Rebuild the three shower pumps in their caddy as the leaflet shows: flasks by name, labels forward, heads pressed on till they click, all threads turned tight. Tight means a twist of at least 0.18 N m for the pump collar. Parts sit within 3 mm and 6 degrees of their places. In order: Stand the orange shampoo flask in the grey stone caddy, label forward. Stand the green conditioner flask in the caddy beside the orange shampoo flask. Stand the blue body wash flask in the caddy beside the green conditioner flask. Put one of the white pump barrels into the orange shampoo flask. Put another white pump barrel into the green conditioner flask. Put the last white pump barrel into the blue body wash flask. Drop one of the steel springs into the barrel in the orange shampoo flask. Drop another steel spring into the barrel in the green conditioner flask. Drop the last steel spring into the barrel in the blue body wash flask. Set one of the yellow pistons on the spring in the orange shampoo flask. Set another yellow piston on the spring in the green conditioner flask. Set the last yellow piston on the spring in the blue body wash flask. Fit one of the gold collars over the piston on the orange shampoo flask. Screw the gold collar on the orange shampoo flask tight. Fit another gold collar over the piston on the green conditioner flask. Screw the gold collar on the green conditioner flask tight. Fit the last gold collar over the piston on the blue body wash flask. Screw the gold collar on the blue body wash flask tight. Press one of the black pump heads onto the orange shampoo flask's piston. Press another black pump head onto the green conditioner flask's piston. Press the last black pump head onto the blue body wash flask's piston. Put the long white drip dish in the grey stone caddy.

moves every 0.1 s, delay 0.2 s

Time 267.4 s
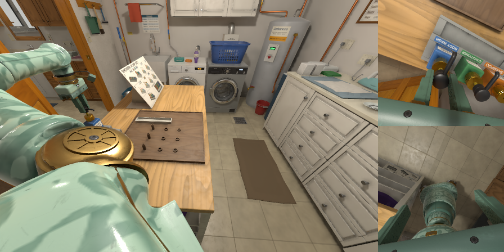C540 R588559254501600500557500418110e603508184 L379579376499600500510500400025e393523304 E555539

L501506500
L502503499
L502502499
L501503500
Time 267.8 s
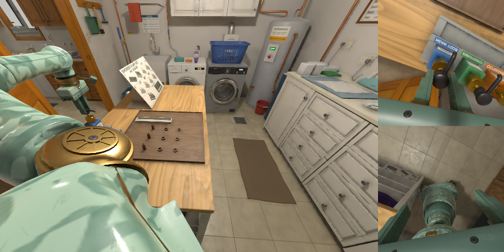C540 R588559254501600500557500418110e603508184 L380582376499600500510500400025e393524304 E555539

L500503500
hold
hold
L500502500500500500514
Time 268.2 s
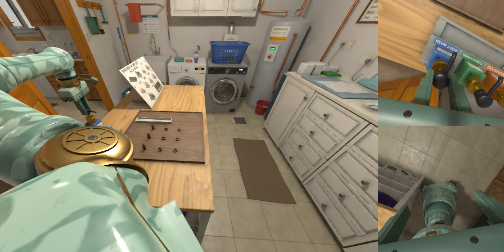C540 R588559255501600500557500418110e603508184 L380582376498600500510500400025e393524304 E555539

hold
hold
hold
L500491499
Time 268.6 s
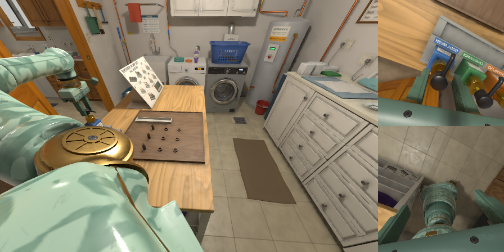C540 R588559255501600500557500418110e603508184 L380583376498600500510501400039e392525304 E555539

L500478499
L503469501
L509467503
L520474507499501500500
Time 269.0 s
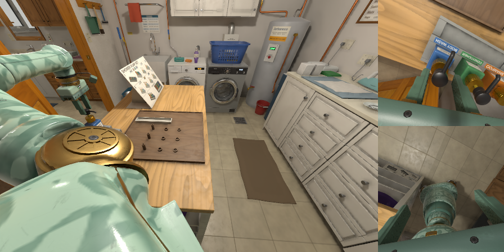C540 R588559254501600500557500418110e603508184 L380579376498600500510501400039e393523304 E555539

L534485512499502500500
L546497516500503499500
L551506517500503499500
L553513517500503499500
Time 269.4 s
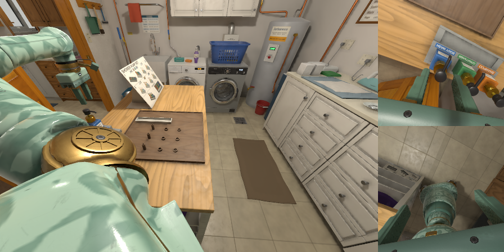C540 R588559255501600500557500418110e603508184 L388569379498600500508500400039e396516307 E555539

L553517518e509507521
L552520518501502500500
L551521517501503500500
L551523517500503499500
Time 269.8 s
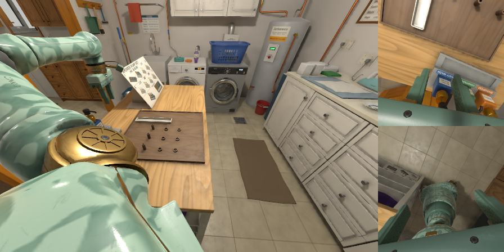C540 R588559255501600500557500418110e603508184 L410573386499600499505499400039e400516314 E555539

L551524517500503499500
L550525517500503499500
L549526516
L548528516501502499500
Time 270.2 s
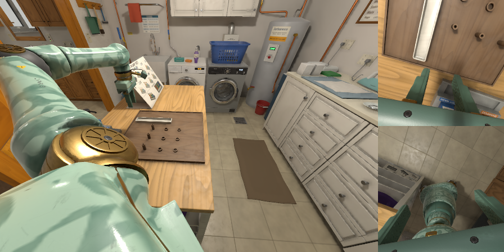C540 R588559255501600500557500418110e603508184 L431583393499600499501499400039e406521325 E555539

L546531516501503499500
L542534514
L536537512501502500500
L526533509
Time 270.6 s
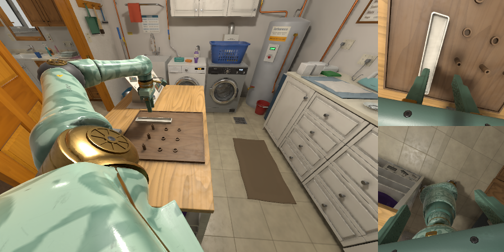C540 R588559255501600500557500418110e603508184 L451595399500600499497499400039e415531337 E555539

L514525505
L505515501
hold
hold
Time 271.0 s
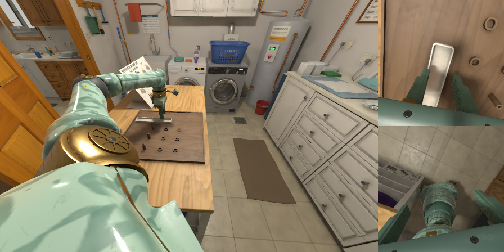C540 R588559254501600500557500418110e603508183 L463608403500600500496500400039e423542343 E555539

L499499500
hold
hold
L494503497500501500481
L489507494
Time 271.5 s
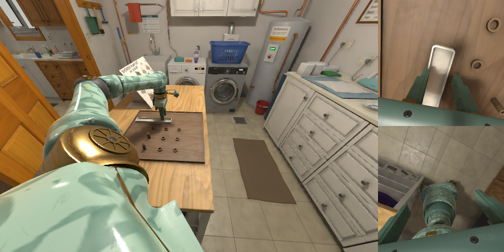C540 R588559255501600500557500418110e603508184 L463610403500600500496500400039e423542343 E555539

L486509491
L487509492500501500500
L492512495
L497513498
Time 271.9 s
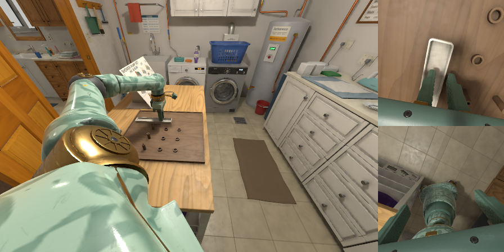C540 R588559255501600500557500418110e603508184 L459612401500600500495500400020e421540342 E555539

L499510499
hold
hold
L500499500500500500480
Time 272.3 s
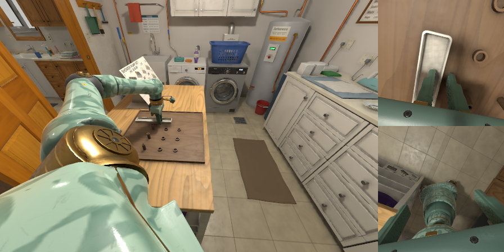C540 R588559255501600500557500418110e603508184 L457617400500600500494500400020e420539341 E555539

hold
hold
hold
hold
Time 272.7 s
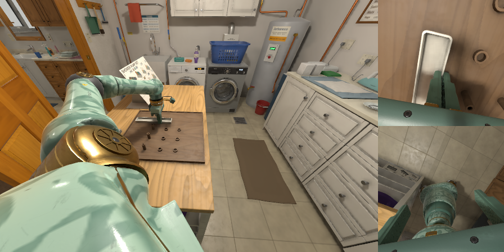C540 R588559255501600500557500418110e603508184 L457617400500600500494500400002e421539342 E555539

hold
L500485499
L499469500
L495454500500498500500
L491446501500496500500e491488492
L487445502500493500500
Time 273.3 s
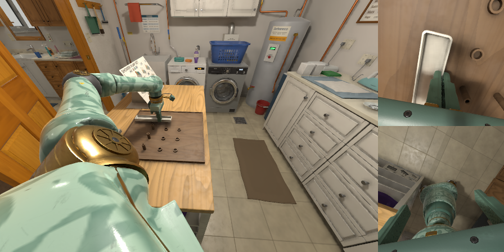C540 R588559254501600500557500418110e603508183 L457612400500600500494500400002e419537341 E555539

L482449502500491500500
L476455502499489500500
L473460501500487500500
L472467500500485500500
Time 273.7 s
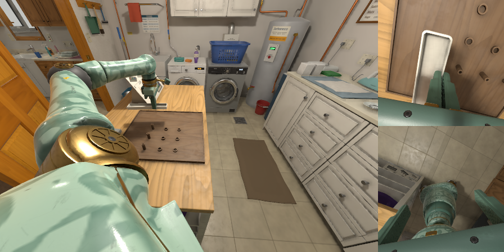C540 R588558254501600500557500418110e603508183 L452590401500600500503500400002e416531337 E555539

L472472499500484500500
L470477497500483500500
L469480495500482501500e492488489
L469483492500481501500
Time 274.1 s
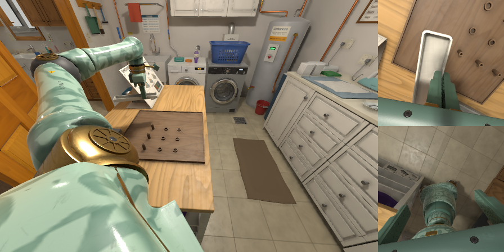C540 R588558254501600500557500418110e603508184 L441576401501600500523500403002e413526334 E555539

L470486490500480500500
L471489487500480500500
L474490484500480500500
L476490482500480501500
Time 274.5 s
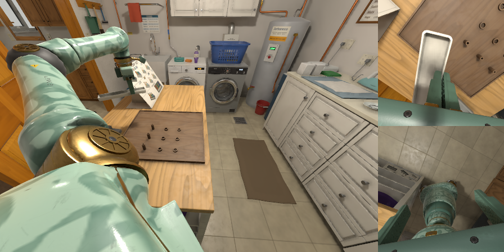C540 R588559254501600500557500418110e603508184 L428569399500600500549500413002e410520329 E555539

L478490480500480500500
L480491477500480500500
L481491474500480500500
L483490472500481500500
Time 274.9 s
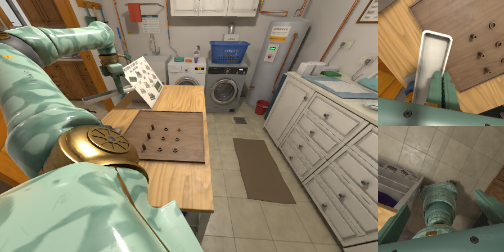C540 R588559254501600500557500418110e603508184 L418565392500600500572500431002e405513320 E555539

L485490470499481500500e492485471
L488494468499481500500e489493471
L490500468499481500500e485503470
L492514470500484500500e483512472
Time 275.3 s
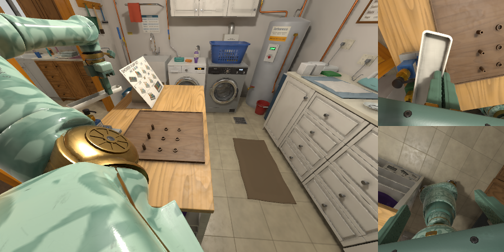C540 R588559255501600500557500418110e603508184 L411562381500600500589500454002e402506308 E555539

L494528473500486500500e485514476
L497541478499490500500e487516482
L498549483499492500500e489519489
L499554488499495500500e490523495
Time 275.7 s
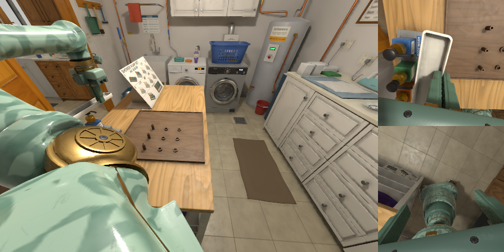C540 R588559255501600500557500418110e603508184 L407567368500600501597500476002e395510296 E555539

L499556491500496500500e491525499
L500556494e495519505
L500554495e497518508
L500544497e498517508
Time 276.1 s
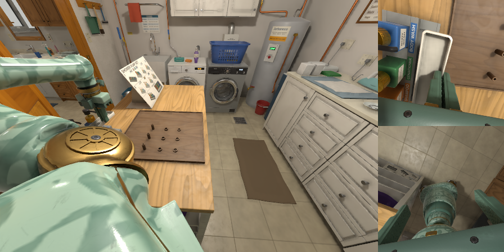C540 R588559254501600500557500418110e603508184 L407589363501600500599499485002e391519293 E555539

L500531499500499501500e498515506
L500518499e499509504
L500510499e500504503
hold
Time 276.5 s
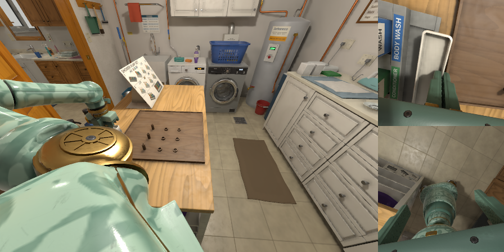C540 R588559254501600500557500418110e603508183 L407608362500600500599500487002e389526296 E555539

hold
hold
L492501500
L484502501
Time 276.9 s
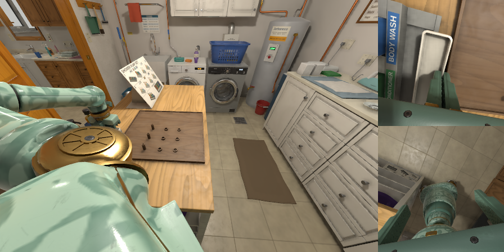C540 R588559254501600500557500418110e603508184 L407611362500600500599500487002e389527297 E555539

L480503501
L482503500500501500500
L489504500
L496506500
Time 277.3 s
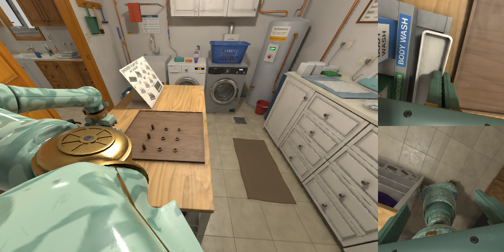C540 R588559254501600500557500418110e603508184 L402612362500600500599500487002e389529296 E555539

L500506500
L500506500
hold
hold
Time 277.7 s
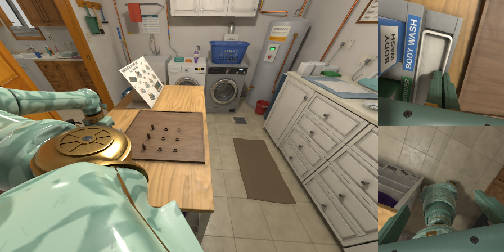C540 R588559254501600500557500418110e603508184 L399614362500600500599500486002e389530296 E555539

hold
L500500499500500500514
hold
L500500500
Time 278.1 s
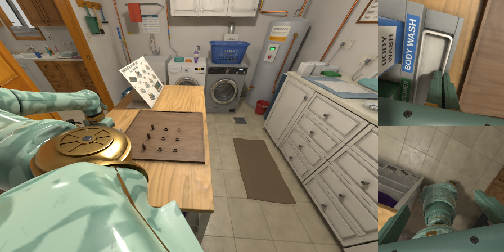C540 R588559254501600500557500418110e603508184 L399615362500600500599500486002e389530297 E555539

hold
L500492500
L500478500
L500462500e500485490
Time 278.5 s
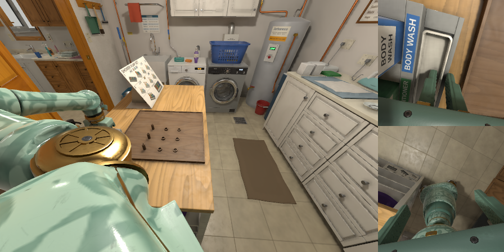C540 R588559254501600500557500418110e603508184 L399615362500600500599500486016e389530297 E555539

L500450500
L499444500500501500500
L498442501500503500500
L497446502500507499500e506479494
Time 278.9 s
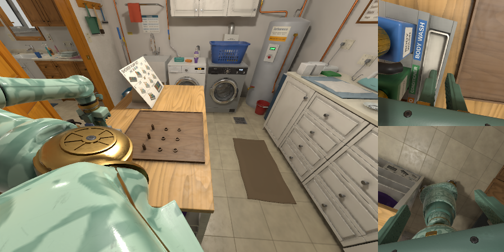C540 R588559255501600500557500418110e603508184 L399599363500600500599500486016e389525294 E555539

L496456502500510499500e504487497
L494466503500512500529e503492500
L494473504499513500500e502495503
L493478505499515500500
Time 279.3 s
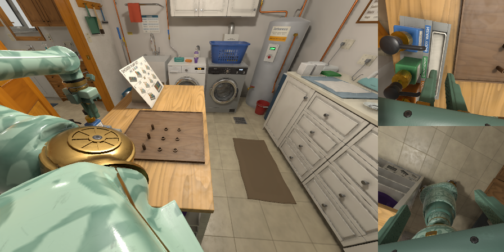C540 R588559254501600500557500418110e603508184 L398578363500600500597500476016e391515291 E555539

L492482506500518500500
L491486505500519500500
L491490505500519500500
L491494506500520500500
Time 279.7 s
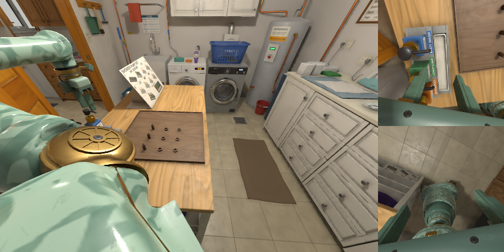C540 R588559255501600500557500418110e603508184 L395570365500600500589500453045e392514293 E555539

L492497506500520500500
L492498506500520500500
L491498505500520500500e498513508
L491498505500520500500e498514508
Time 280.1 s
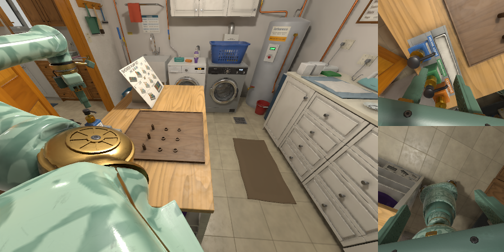C540 R588559255501600500557500418110e603508184 L391567368501600500572500431045e392517295 E555539

L491498506500519500500
L492498506500519500500
L492498505500520501500
L491499505500520501500
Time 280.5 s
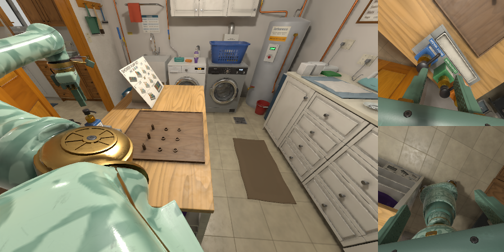C540 R588559254501600500557500418110e603508184 L387566370501600500549499413045e391522298 E555539

L491500506500519500500
L492501506500519500500
L491502505500520500500
L492505505500520500500
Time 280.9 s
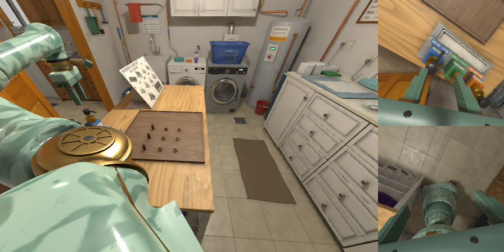C540 R588559255501600500557500418110e603508184 L384566373501600500523500403045e391526302 E555539

L492509505500519500500e500518510
L493513505500517500500
L494516504500513500500
L496515502500508501500
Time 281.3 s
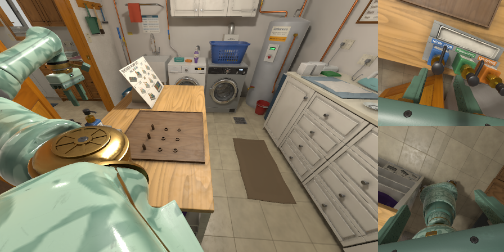C540 R588559255501600500557500418110e603508184 L381569375501600500495500400045e392531305 E555539

L499511500
L500506500500501500500
hold
hold
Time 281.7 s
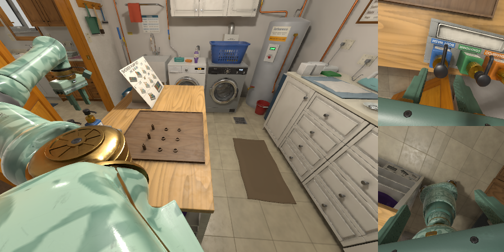C540 R588559255501600500557500418110e603508184 L380575376500600500484500401045e391537307 E555539

hold
L500504499500498500500
L500509499
L500516499500498500500
L500518500
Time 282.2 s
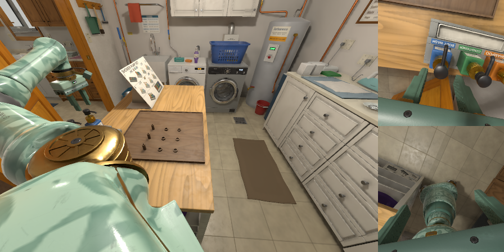C540 R588559255501600500557500418110e603508184 L380576376500600500485500401045e391538307 E555539

L501513500
hold
hold
L499499499500500500460
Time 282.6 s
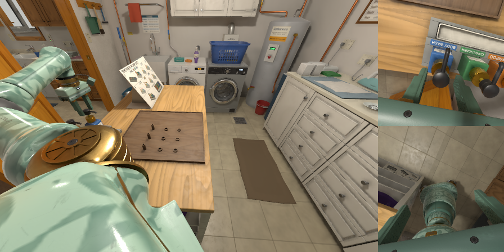C540 R588559255501600500557500418110e603508184 L380582376501600500487500401045e391541306 E555539

L499499500500500500460
L500500500500500500474
L500500500
hold
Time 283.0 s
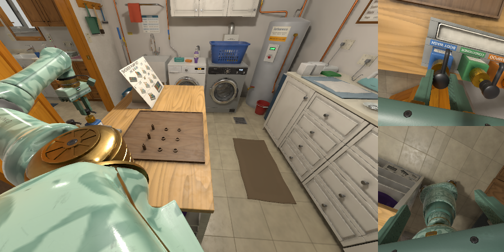C540 R588559255501600500557500418110e603508184 L380582376500600500487500401025e391541306 E555539

hold
hold
L499499499500500498500
L499498499500500495500
